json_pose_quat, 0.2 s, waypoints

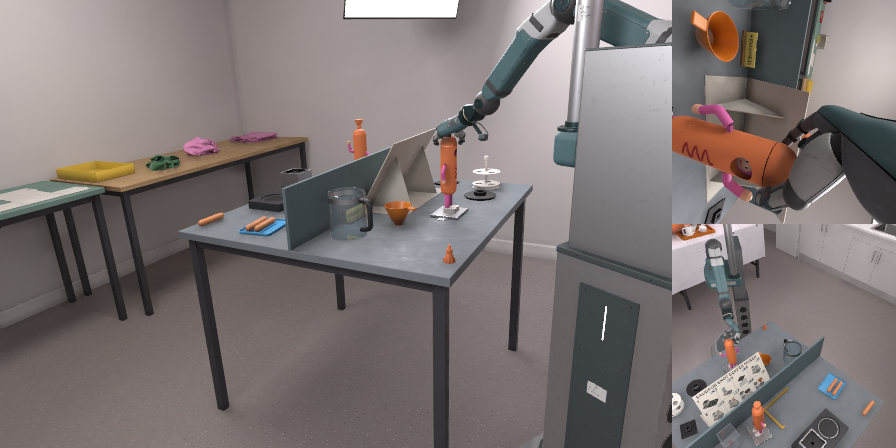R 45 745 263, 52 59 -62, -76 65 -1, 42, tips 16 8 124, 16 86 125, 6 44 65. Base. Camera -1065 -559 536, 43 85 -31, 88 -47 -7
{"arm": {"position": [0.045, 0.745, 0.263], "rotation": [0.399, -0.376, 0.817, 0.180], "gripper": 0.042, "thumb": [0.016, 0.008, 0.124], "index": [0.016, 0.086, 0.125], "middle": [0.006, 0.044, 0.065]}, "base": [0.000, 0.000, 0.000]}

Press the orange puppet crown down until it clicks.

{"arm": {"position": [0.046, 0.745, 0.263], "rotation": [0.398, -0.377, 0.817, 0.181], "thumb": [0.016, 0.007, 0.124], "index": [0.015, 0.085, 0.125], "middle": [0.006, 0.043, 0.072]}}
